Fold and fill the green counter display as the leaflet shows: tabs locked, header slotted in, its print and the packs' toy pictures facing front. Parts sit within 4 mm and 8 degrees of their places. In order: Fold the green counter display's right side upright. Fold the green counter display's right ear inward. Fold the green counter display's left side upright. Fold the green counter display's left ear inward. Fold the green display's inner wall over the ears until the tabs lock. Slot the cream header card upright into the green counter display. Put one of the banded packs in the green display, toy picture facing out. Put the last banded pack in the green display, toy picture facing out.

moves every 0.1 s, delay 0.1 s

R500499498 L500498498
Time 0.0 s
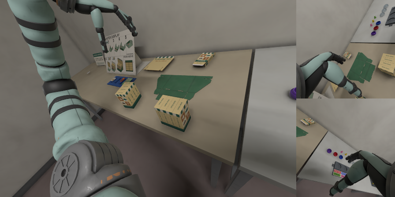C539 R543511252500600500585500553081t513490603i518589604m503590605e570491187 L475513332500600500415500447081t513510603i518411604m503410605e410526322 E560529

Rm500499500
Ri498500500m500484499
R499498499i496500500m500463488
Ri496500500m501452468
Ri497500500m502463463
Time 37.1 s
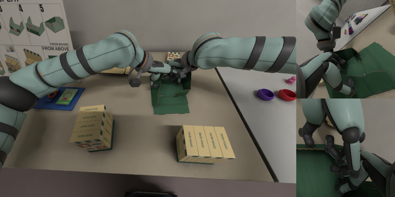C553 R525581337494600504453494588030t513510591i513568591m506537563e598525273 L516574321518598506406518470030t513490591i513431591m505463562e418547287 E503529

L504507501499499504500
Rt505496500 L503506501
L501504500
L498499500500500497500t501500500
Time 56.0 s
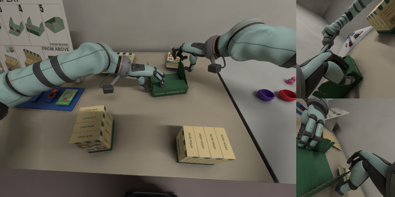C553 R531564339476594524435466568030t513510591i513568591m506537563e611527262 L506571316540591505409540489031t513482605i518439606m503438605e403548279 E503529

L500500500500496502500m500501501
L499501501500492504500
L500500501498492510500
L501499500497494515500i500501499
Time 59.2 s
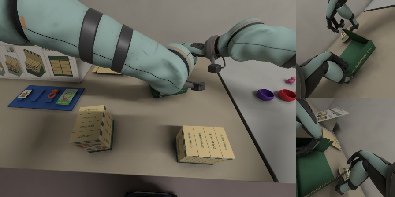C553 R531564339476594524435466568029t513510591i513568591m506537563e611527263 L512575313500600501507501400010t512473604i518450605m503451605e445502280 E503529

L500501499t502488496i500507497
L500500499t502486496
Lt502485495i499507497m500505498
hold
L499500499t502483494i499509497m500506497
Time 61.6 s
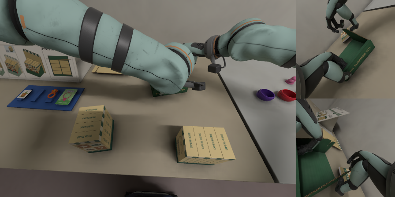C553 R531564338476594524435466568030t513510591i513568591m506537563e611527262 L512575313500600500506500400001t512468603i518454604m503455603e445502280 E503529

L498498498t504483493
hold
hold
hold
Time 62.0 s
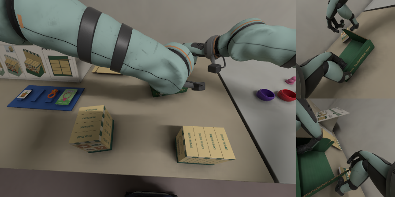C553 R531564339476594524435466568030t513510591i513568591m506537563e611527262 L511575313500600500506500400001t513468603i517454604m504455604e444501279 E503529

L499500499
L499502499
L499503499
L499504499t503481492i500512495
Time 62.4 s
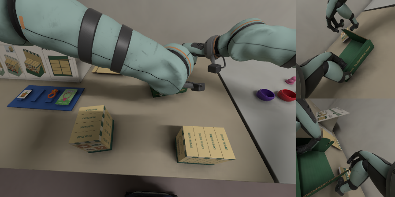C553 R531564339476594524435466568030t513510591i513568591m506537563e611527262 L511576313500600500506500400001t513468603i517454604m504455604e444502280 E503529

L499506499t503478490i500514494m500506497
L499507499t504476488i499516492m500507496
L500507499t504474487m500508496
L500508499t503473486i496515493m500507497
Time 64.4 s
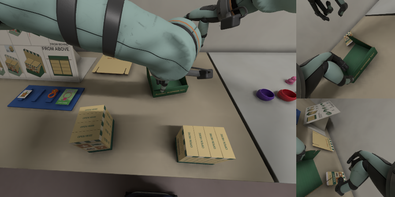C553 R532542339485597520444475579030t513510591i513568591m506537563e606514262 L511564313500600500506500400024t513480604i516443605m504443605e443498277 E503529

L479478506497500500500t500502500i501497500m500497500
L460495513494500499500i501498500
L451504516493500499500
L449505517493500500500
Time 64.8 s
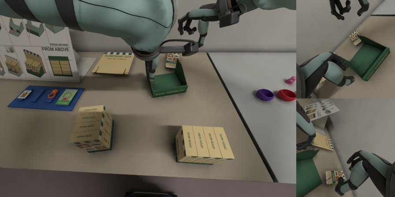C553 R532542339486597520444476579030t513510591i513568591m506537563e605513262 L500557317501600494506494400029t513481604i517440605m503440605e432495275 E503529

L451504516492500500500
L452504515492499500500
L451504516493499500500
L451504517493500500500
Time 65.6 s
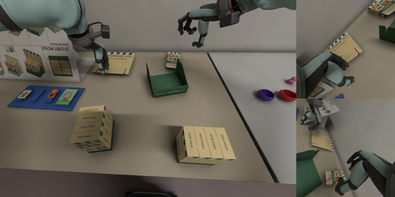C553 R532542339486597520444476579030t513510591i513568591m506537563e606513262 L457562331502596471507471404029t512482604i518440605m503440605e403508270 E503529

L472501508496500500500
hold
hold
hold
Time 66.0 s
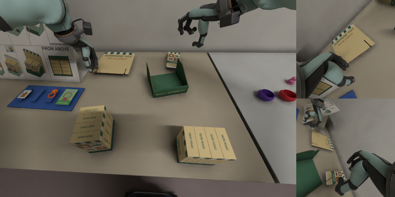C553 R532542339486597520444476579030t513510591i513568591m506537563e606513262 L447563334503594466507466406029t512482604i518440605m503440605e399512269 E503529

L501499499
hold
L501499500
hold
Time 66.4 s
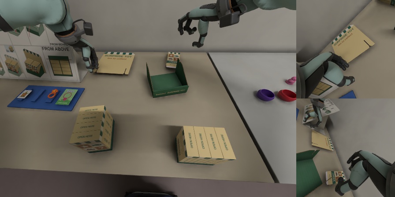C553 R532542339486597520444476579030t513510591i513568591m506537563e606513262 L447563334502594467507467406029t512482604i518440605m503440605e399512269 E503529

hold
hold
B502501495
B509502481
B517502463
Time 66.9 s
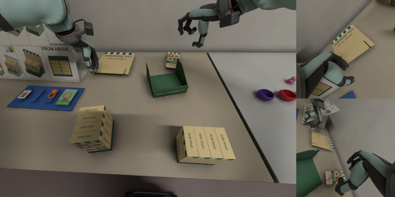C553 R532542339486597520444476579030t513510591i513568591m506537563e606513262 L447563335502594467507467406029t512482604i518440605m503440605e399512269 E503529

L502501502 B522503450
B524503447
B521503454
B514502468
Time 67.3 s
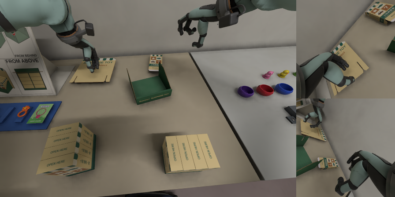C553 R532542339486597519444476579030t513510591i513568591m506537563e605513262 L448564335502594466507466406029t512482604i518440605m503440605e400512269 E503529

hold
hold
hold
hold
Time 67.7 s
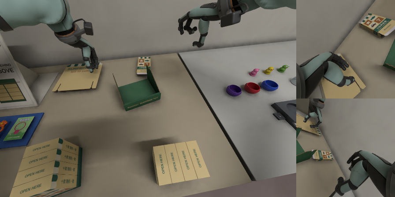C553 R532541338486597520444476579030t513510591i513568591m506537563e606513261 L447563334502594467507467406029t512482604i518440605m504440605e399511269 E503529

hold
hold
hold
hold
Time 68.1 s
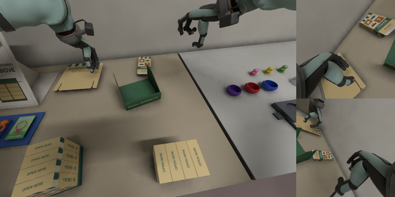C553 R532542339486597519444476579030t513510591i513568591m506537563e606513261 L447564334502594466507466406029t512482604i518440605m504440605e399512269 E503529

hold
hold
L480501507497500500500
L459503514494500499500
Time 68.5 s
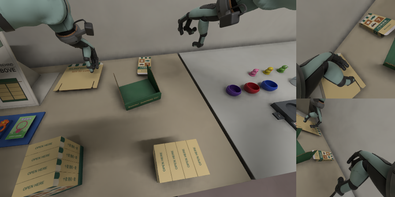C553 R532542339486597520444476579030t513510591i513568591m506537563e606513262 L447563335502594467507467406029t512482604i518440605m504440605e399512269 E503529

L452504516493500499500
L456504514494500500500
L473501508496500500500
L490499502
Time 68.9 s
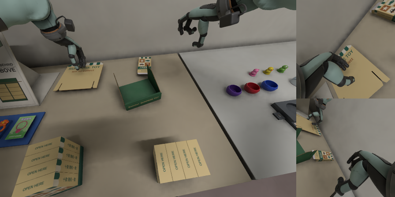C553 R532542339486597520444476579030t513510591i513568591m506537563e606513262 L429566341504590457507457410029t512482604i518440605m504440605e398516270 E503529

hold
hold
hold
hold
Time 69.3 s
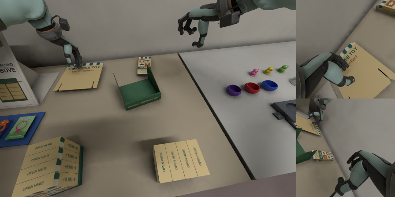C553 R532542339486597520444476579030t513510591i513568591m506537563e606513262 L426566342504590456507456410029t512482604i518440605m504440605e398517270 E503529

hold
hold
hold
L501497498
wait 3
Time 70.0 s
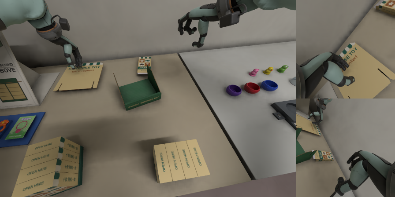C553 R532542339486597520444476579030t513510591i513568591m506537563e606513262 L426565342503590456507456410029t512482604i518440605m504440605e398517270 E503529

L500509499
L501519500
L501517500
L500510498
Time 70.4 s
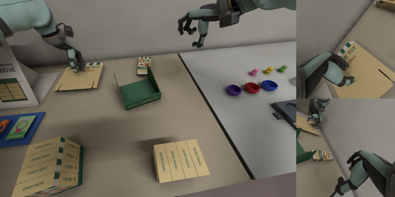C553 R532542339486597520444476579030t513510591i513568591m506537563e606513262 L427571342503590456507456410029t512482604i518440605m504440605e397519271 E503529

L500504492
L501501486
L501500484i500498501
L501500485i500497501
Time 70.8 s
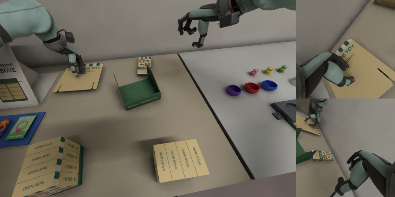C553 R532542339486597520444476579030t513510591i513568591m506537563e606513262 L427573339503590457507457410028t512482604i518441605m504440605e395519269 E503529

L501500490m500498501
L501499496i500496501
L500491500
L499484505i500495501
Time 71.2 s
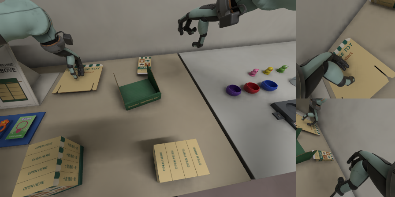C553 R532542339486597520444476579030t513510591i513568591m506537563e606513262 L427572336503590457507456410029t512482604i518440605m504439605e393519267 E503529

L498484520i500499500e520497516
L498488534i500501500m500501500
L498491541
L498493539
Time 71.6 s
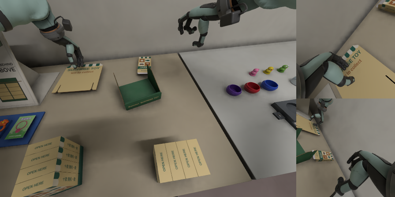C553 R532541339486597520444476579030t513510591i513568591m506537563e606513262 L426567347504590456507456411031t512482604i518438606m503439606e400518273 E503529

L499495524
L500497507
L499497499
hold
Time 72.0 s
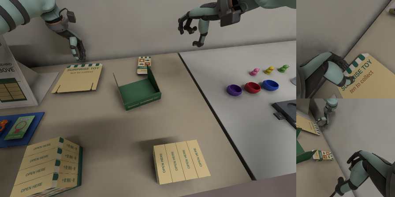C553 R532541338486597520444476579030t513510591i513568591m506537563e606513261 L425565356504590456507456411030t512482604i518439606m504440606e412521281 E503529

hold
L501500499
L501501498
L501509496
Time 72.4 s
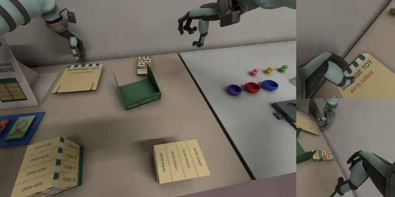C553 R532541339486597520444476579030t513510591i513568591m506537563e606513261 L425566356503590456507456410030t512482604i518439606m504440606e412521281 E503529

L500518494
L500519495
L500516496500499500500
L500512495
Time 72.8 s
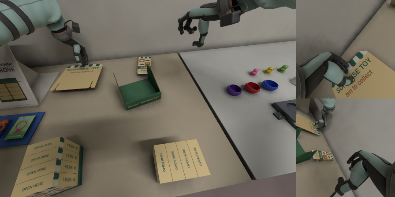C553 R532541339486597520444476579030t513510591i513568591m506537563e606513261 L425573355503590456507456410030t512482604i518439606m504440606e409523280 E503529

L500507494
L501507491i500499500m500499500
L500507489t501497500i500503500m500502500
Lt501495500i500504500m500504500
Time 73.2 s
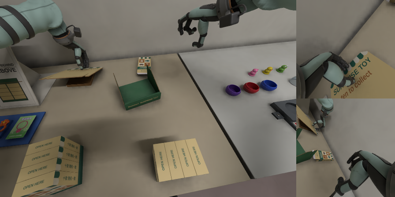C553 R532542339486597520444476579030t513510591i513568591m506537563e605514262 L426575353504590457508457410030t512484604i518442605m504441605e406524280 E503529

L499506495
Lt500494500i500503501m500504501
Lt500494500i500502501m500503501
Lt500494500i500502501m500503501
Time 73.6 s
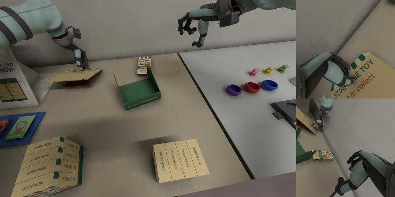C553 R532542339486597520444476579030t513510591i513568591m506537563e605513262 L426575352504590456508456410021t512482605i518449605m504447605e405524278 E503529

Lt500494500i500503501m500504501
Lt500493499i500504500m500504500
Lt500493500i500505500m500505500
Lt500494500i500505500m500505500
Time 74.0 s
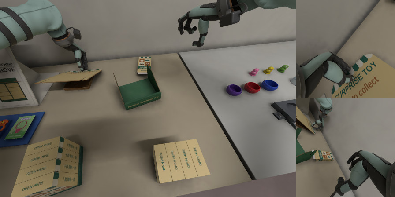C553 R532541339486597520444476579030t513510591i513568591m506537563e606513262 L426576351504590456508456411011t512476605i518453605m504452605e405524278 E503529

Lt500495500i500505500m500505500
Lt500494500m500504500
Lt500494500
Lt500494500
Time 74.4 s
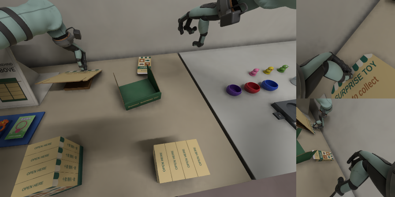C553 R532541339486597520444476579030t513510591i513568591m506537563e606513262 L426576351504590456508456411000t512470605i518458605m504458605e404524278 E503529

Lt500494500
Lt501495498i500503499m500501499
Lt501493497i500505498m500502499
Lt501492497i499506498m500503499
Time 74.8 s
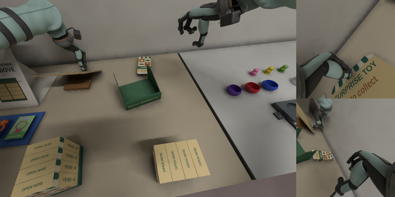C553 R532541339486597520444476579030t513510591i513568591m506537563e606513261 L426576351504590456508456411000t512466605i518458606m504458605e404524278 E503529

Lt501489496i499508497m500503499
hold
Lt501497499i500503499m500500499
hold
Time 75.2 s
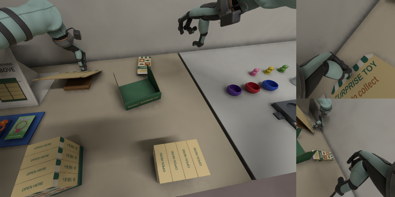C553 R532541339486597520444476579030t513510591i513568591m506537563e606513261 L426576351504590456508456411000t512465604i518459605m503459605e404524277 E503529

Lt501497499i500501499
Lm500501500
hold
hold
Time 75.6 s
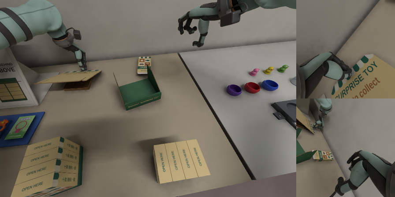C553 R532541339486597520444476579030t513510591i513568591m506537563e606513261 L426576351504590456508456411000t512466604i518460605m503459605e404524277 E503529

Lt501496499
Lt501497499
hold
hold
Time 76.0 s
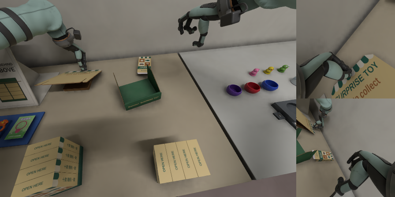C553 R532541339486597520444476579030t513510591i513568591m506537563e606513261 L426576351504590456508456411000t512467604i518460605m503459605e404524277 E503529

hold
Li500499500
hold
hold
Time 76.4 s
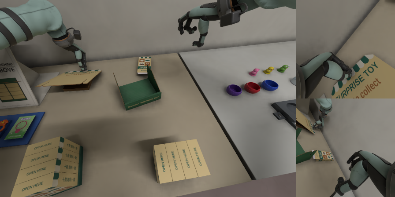C553 R532541339486597520444476579030t513510591i513568591m506537563e606513261 L426576351504590456508456411000t512467604i518460605m503459605e404524277 E503529

hold
Lt500496498
hold
hold
Lt501493497i500502499m500501499
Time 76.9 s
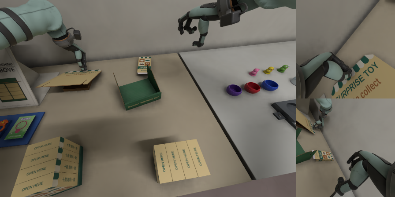C553 R532541339486597520444476579030t513510591i513568591m506537563e606513261 L426576351504590456508456411000t511467604i518460605m503460605e404524277 E503529

Lt502489496i500504498m500502499
hold
Lt502489497i499504498
hold
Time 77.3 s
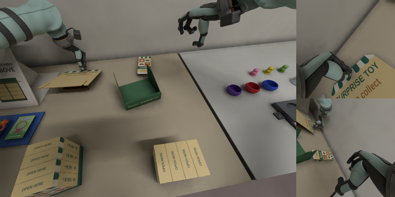C553 R532541339486597520444476579030t513510591i513568591m506537563e606513261 L426576351504590456508456411000t511465603i519462604m503460604e404524277 E503529

hold
Lt502497499i500499500m501500500
Lt502498499i500498500
hold
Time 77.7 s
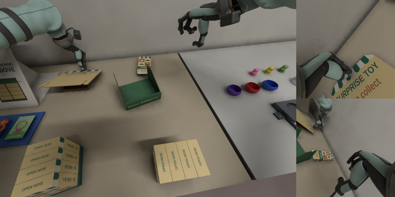C553 R532541339486597520444476579030t513510591i513568591m506537563e606513261 L426576351504590456508456411000t511466604i518461604m504459605e404524277 E503529

hold
Lt501496499
Lm499500500
Li501499500
hold
Lt501497499
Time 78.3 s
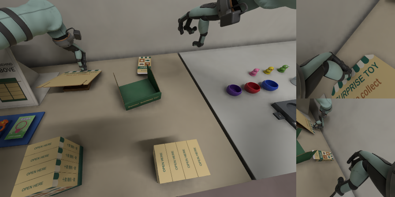C553 R532541339486597520444476579030t513510591i513568591m506537563e606513261 L426576351504590456508456411000t511467604i518461605m503459605e404524277 E503529

hold
hold
L500496499
L500494499
L501493498i500498500
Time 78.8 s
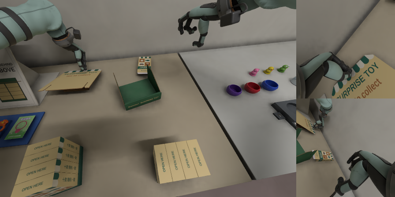C553 R532541339486597520444476579030t513510591i513568591m506537563e606513261 L426576351504590456508456411000t511467604i519461604m503459605e404524277 E503529

L501492498
L500491498
L500491498
L500489499t500502500i501493502m500496501
